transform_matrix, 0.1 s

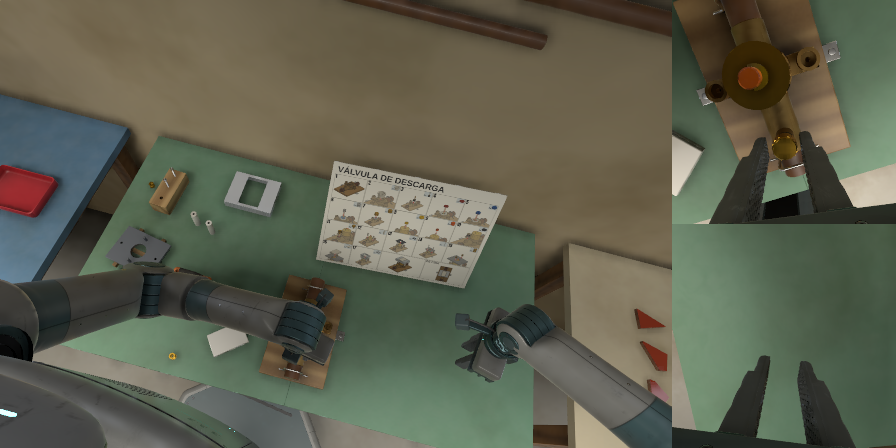R 427 -434 148, 0 0 -100, 99 -12 0, 31. L 303 -85 94, 0 1 -100, -5 -100 -1, 34. Base. Camera 165 -131 1037, 45 8 -89, 36 -93 10
right matrix: 0.125 0.992 -0.001 0.427 0.992 -0.125 -0.005 -0.434 -0.005 0.000 -1.000 0.148; gripper: 0.031
left matrix: 0.999 -0.047 -0.001 0.303 -0.047 -0.999 0.007 -0.085 -0.001 -0.007 -1.000 0.094; gripper: 0.034
base: 0.000 0.000 0.000

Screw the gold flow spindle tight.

right matrix: 0.125 0.992 -0.001 0.427 0.992 -0.125 -0.007 -0.435 -0.007 0.000 -1.000 0.148
left matrix: 0.969 -0.246 0.000 0.303 -0.246 -0.969 0.000 -0.085 0.000 0.000 -1.000 0.093; gripper: 0.000
